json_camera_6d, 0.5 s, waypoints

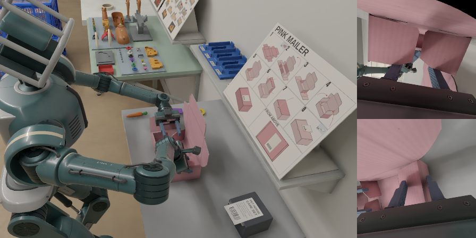R 37 180 1203, 38 42 83, 22 83 -52, 44. L -29 65 1340, 23 73 -65, 97 -13 21, 57. Base. Camera 981, 6 -77 -64
{"right": {"position": [0.037, 0.180, 1.203], "rotation": [0.900, -0.376, -0.218, 0.220, 0.827, -0.517], "gripper": 0.044}, "left": {"position": [-0.029, 0.065, 1.340], "rotation": [-0.067, 0.675, 0.734, 0.970, -0.128, 0.207], "gripper": 0.057}, "base": [0.000, 0.000, 0.000]}

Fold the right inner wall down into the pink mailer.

{"right": {"position": [0.034, 0.192, 1.221], "rotation": [0.832, -0.525, -0.178, 0.245, 0.637, -0.731], "gripper": 0.044}, "left": {"position": [-0.032, 0.077, 1.351], "rotation": [-0.089, 0.667, 0.740, 0.968, -0.117, 0.222], "gripper": 0.058}, "base": [0.000, 0.000, 0.000]}
